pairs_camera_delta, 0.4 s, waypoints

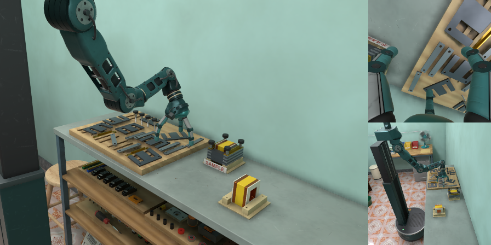R -32 56 1429, -4 93 36, -74 -28 62, 144, tips 0 -80 152, 69 40 152, -69 40 152. Base. Camera 665, 5 -93 -36

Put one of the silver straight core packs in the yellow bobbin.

position x=-2 y=+48 z=+17 rotation rx=+0.0 ry=+0.5 rz=+0.2 grip=+1 thumb thumb_x=+0 thumb_y=+1 thumb_z=+0 index index_x=+0 index_y=+0 index_z=+0 middle middle_x=+0 middle_y=+0 middle_z=+0 | base forward=+0 left=+0 turn_left=+0.0
